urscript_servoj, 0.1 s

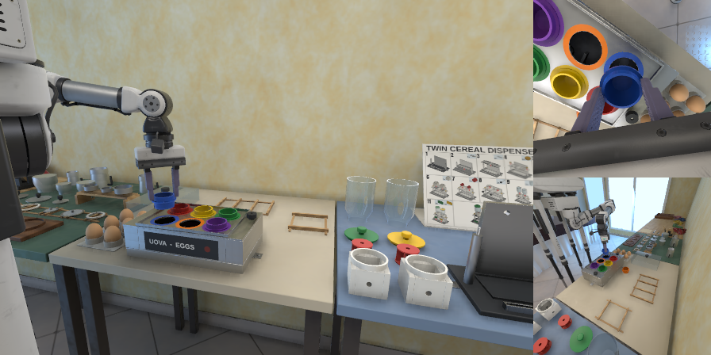R joints -66 105 85 138 76 82 63, 560 -26 163, 0 0 -100, -72 70 -1, 50. Torso joints 648. Base. Camera -30 -446 370, 94 23 -23, 24 -97 1
servoj([-1.1553, 1.8411, 1.4800, 2.4057, 1.3249, 1.4270, 1.0967])
rq_move(139)
set_torso([0.648])
set_base([0.000, 0.000, 0.0000])

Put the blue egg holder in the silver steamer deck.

servoj([-1.1527, 1.8323, 1.5057, 2.4128, 1.3502, 1.4152, 1.0905])
rq_move(148)
set_base([0.000, 0.000, 0.0001])
